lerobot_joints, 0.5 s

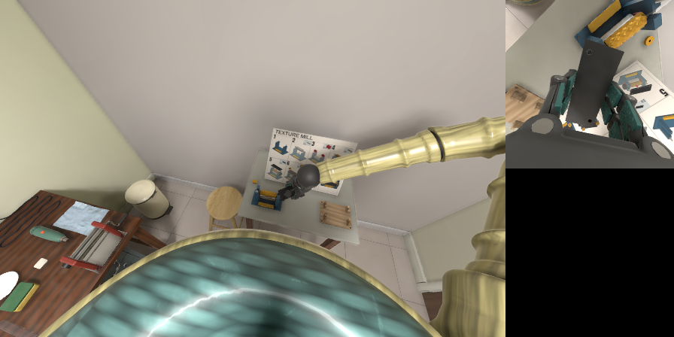R joints 105 33 46 128 53 53 -17, 587 -74 153, 31 9 -95, 77 57 30, 52. Torso joints 822. Camera 124 17 864, 60 15 -78, 24 -97 0
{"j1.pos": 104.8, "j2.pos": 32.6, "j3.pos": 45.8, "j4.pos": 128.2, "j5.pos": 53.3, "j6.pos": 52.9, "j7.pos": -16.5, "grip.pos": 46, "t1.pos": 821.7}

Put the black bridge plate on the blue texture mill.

{"j1.pos": 102.8, "j2.pos": 27.1, "j3.pos": 53.0, "j4.pos": 123.0, "j5.pos": 70.2, "j6.pos": 56.5, "j7.pos": -5.9, "grip.pos": 40, "t1.pos": 821.3}
